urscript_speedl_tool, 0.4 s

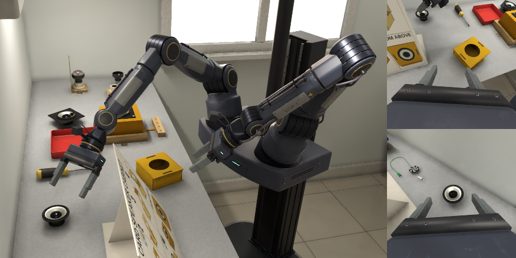R -324 761 1047, -38 61 -70, -88 0 48, 99. L 40 718 1147, -71 70 9, 12 0 99, 70. Base. Camera 854, 2 47 88, 100 -5 0

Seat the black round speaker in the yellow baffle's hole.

speedl(in_tool([0.002, 0.006, 0.116, 0.00, 0.00, 0.00]), a=5) # right
rq_move(25) # right
speedl(in_tool([0.000, -0.001, 0.000, 0.00, 0.00, 0.00]), a=5) # left
rq_move(93) # left
set_base([0.000, 0.000, 0.000])
